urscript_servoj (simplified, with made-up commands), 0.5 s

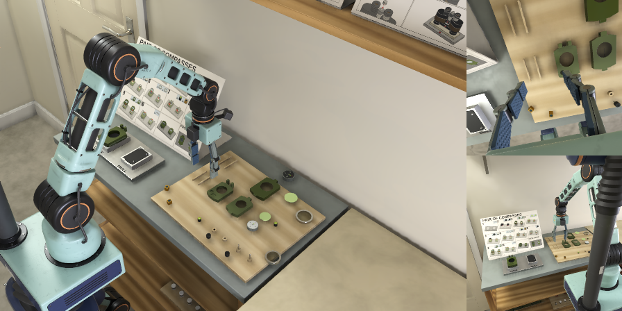R joints 2 24 7 109 -4 47 7, 489 33 98, 0 0 -100, 1 -100 0, 74. Torso joints 352. Base. Camera -271 -859 1147, 53 54 -65, 72 -69 2
servoj([0.0363, 0.4273, 0.1307, 1.8949, -0.0708, 0.8200, 0.1165])
rq_move(118)
set_torso([0.352])
set_base([0.000, 0.000, 0.0000])

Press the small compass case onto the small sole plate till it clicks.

servoj([0.1339, 0.4935, 0.0992, 1.8635, -0.0736, 0.7800, 0.0000])
